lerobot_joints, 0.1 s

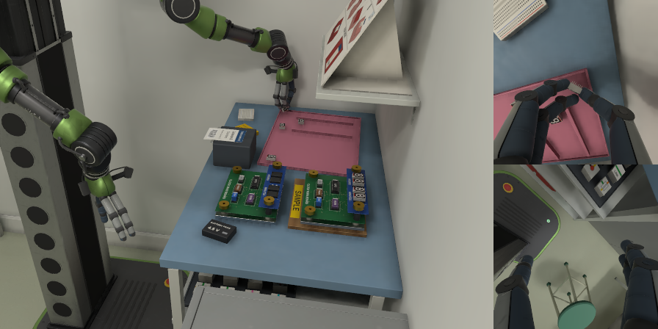R joints 1 -37 91 19 -71 31, 147 -205 783, 26 -13 -96, 70 -65 28, 126, tips 0 -75 146, 12 74 147, -12 74 147. L joints 29 15 56 -29 -40 -127, 508 488 841, 3 -5 -100, 46 89 -3, 5, tips 0 13 144, 12 -17 147, -12 -2 144. Torso joints 827. Base. Camera 600 -1062 1503, -13 85 -51, 99 15 2
{"right_j1.pos": 0.8, "right_j2.pos": -37.2, "right_j3.pos": 91.3, "right_j4.pos": 19.5, "right_j5.pos": -71.1, "right_j6.pos": 30.7, "right_grip.pos": 100, "right_thumb_x.pos": 0.0, "right_thumb_y.pos": -74.9, "right_thumb_z.pos": 145.6, "right_index_x.pos": 11.5, "right_index_y.pos": 73.7, "right_index_z.pos": 146.7, "right_middle_x.pos": -11.5, "right_middle_y.pos": 73.7, "right_middle_z.pos": 146.7, "left_j1.pos": 29.0, "left_j2.pos": 14.9, "left_j3.pos": 55.6, "left_j4.pos": -29.2, "left_j5.pos": -39.8, "left_j6.pos": -127.4, "left_grip.pos": 4, "left_thumb_x.pos": 0.0, "left_thumb_y.pos": 12.6, "left_thumb_z.pos": 144.5, "left_index_x.pos": 11.5, "left_index_y.pos": -16.9, "left_index_z.pos": 146.7, "left_middle_x.pos": -11.5, "left_middle_y.pos": -1.5, "left_middle_z.pos": 143.9, "t1.pos": 827.1, "forward.pos": 0.0, "left.pos": 0.0, "turn_left.pos": 0.0}

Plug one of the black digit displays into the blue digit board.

{"right_j1.pos": 0.8, "right_j2.pos": -37.2, "right_j3.pos": 91.3, "right_j4.pos": 19.5, "right_j5.pos": -71.0, "right_j6.pos": 30.7, "right_grip.pos": 100, "right_thumb_x.pos": 0.0, "right_thumb_y.pos": -74.8, "right_thumb_z.pos": 145.6, "right_index_x.pos": 11.5, "right_index_y.pos": 73.6, "right_index_z.pos": 146.7, "right_middle_x.pos": -11.5, "right_middle_y.pos": 73.6, "right_middle_z.pos": 146.7, "left_j1.pos": 31.2, "left_j2.pos": 12.8, "left_j3.pos": 58.8, "left_j4.pos": -18.1, "left_j5.pos": -38.8, "left_j6.pos": -129.9, "left_grip.pos": 0, "left_thumb_x.pos": 0.0, "left_thumb_y.pos": 7.3, "left_thumb_z.pos": 142.6, "left_index_x.pos": 11.5, "left_index_y.pos": -7.8, "left_index_z.pos": 143.7, "left_middle_x.pos": -11.5, "left_middle_y.pos": -2.1, "left_middle_z.pos": 143.7, "t1.pos": 827.1, "forward.pos": 0.0, "left.pos": 0.0, "turn_left.pos": 0.0}
